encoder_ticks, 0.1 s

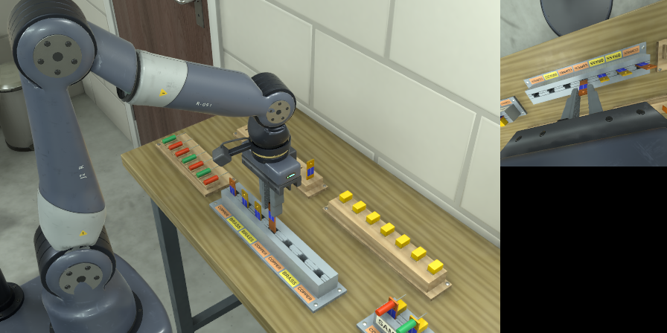R joints 16 13 102 0 64 -12, 392 -97 105, 0 0 -100, 8 100 0, 17. Torso joints 463. Base. Camera -112 -703 827, 47 62 -62, 77 -63 -4
2236,2199,3210,2050,2781,1913,17,463,0,0,2048

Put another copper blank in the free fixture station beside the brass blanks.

2235,2208,3218,2050,2764,1914,0,463,0,0,2048
